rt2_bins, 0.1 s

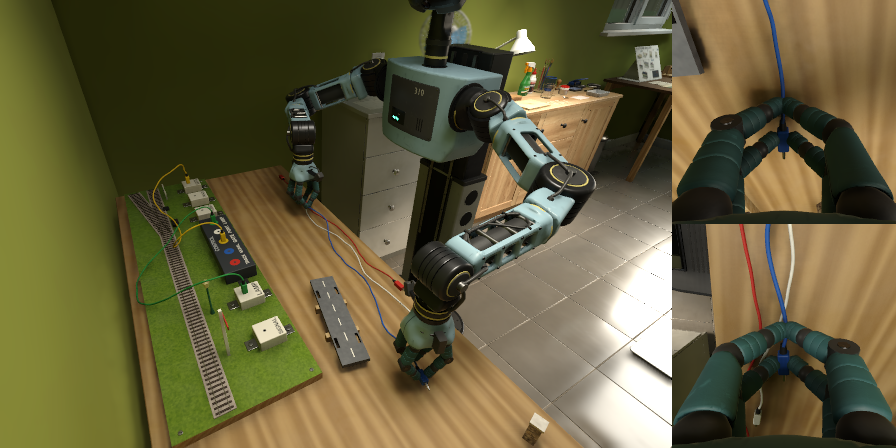R 402 -111 45, 2 4 -100, 99 17 2, 0, tips 19 -3 130, 19 6 131, -19 10 131, -19 -11 131. L 474 515 44, 0 0 -100, -95 30 0, 0, tips 19 3 131, 19 -6 132, -19 -11 130, -19 10 131. Base. Camera 818 783 605, -43 -72 -55, -87 50 3

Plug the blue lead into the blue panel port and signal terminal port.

0 128 129 146 148 121 131 255 128 128 128 128 128 128 128 128 128 128 128 128 128 127 146 128 128 128 255 128 128 128 128 128 128 128 128 128 128 128 128 128 128 128
